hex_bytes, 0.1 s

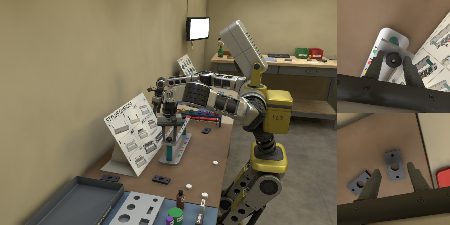R -81 647 1739, -16 98 7, 38 0 92, 52. L 4 577 1194, 0 100 0, -100 0 2, 39. Base. Camera 707, 0 35 94, 100 0 0

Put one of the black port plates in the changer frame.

7F580083F800800800864800800800800800800A63800800800
